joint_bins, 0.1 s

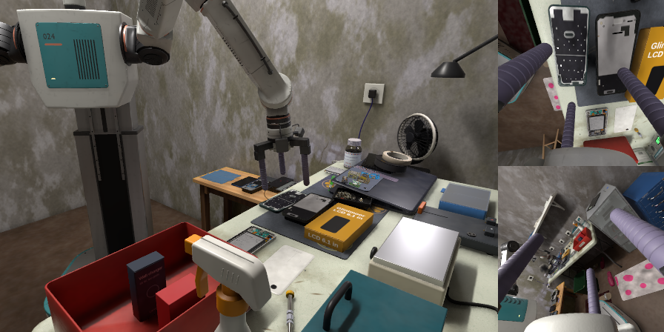R joints 123 109 59 103 -1 -62 118, 543 -477 387, 65 76 -7, 75 -66 -8, 116. L joints 123 14 -45 106 62 -33 -115, 406 628 86, -2 15 -99, 61 79 10, 114. Torso joints 738. Camera 1222 437 396, -95 10 -31, 11 99 1

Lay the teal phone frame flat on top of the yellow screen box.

128 128 128 128 128 128 128 255 132 139 129 128 123 126 111 251 129
